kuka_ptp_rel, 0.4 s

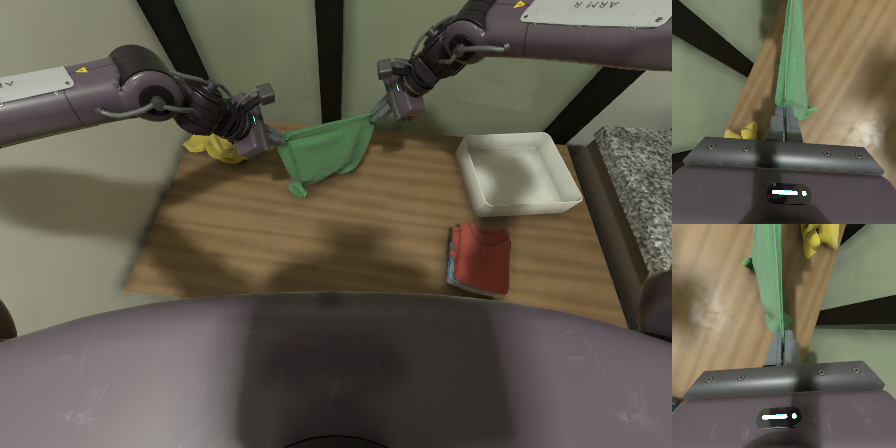R joints 107 31 -126 81 -34 23 40, 631 -95 253, 22 45 -87, 89 27 37, 3. L joints 96 56 -108 110 -40 -8 61, 560 133 252, 45 -40 -80, -89 -27 -36, 2. Torso joints 812. Base. Head 0 64. Camera 119 1 721, 43 0 -90, 0 -100 0

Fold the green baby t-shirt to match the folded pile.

R: PTP_REL {A1 -0.29, A2 1.74, A3 -0.68, A4 2.74, A5 -0.29, A6 -1.71, A7 -0.46}
R: GRIP(1.5)
L: PTP_REL {A1 -1.44, A2 -0.25, A3 -0.34, A4 1.89, A5 0.40, A6 -2.25, A7 0.92}
L: GRIP(0.0)
